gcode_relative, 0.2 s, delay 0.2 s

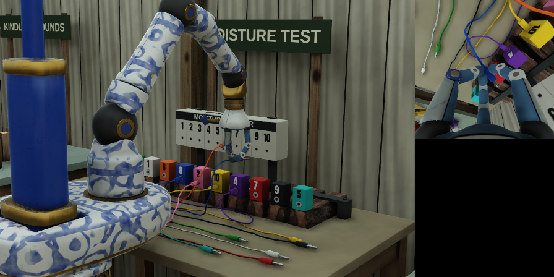R 524 -12 974, 1 -2 -100, 100 8 1, 7, tips 0 -10 145, 13 9 147, -8 0 144. Base. Camera -926 -1126 1364, 75 63 -18, 65 -76 1

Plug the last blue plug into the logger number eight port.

G91 G1 X23.7 Y18.8 Z1.4 A-0.3 B0.3 C7.9 S0.0
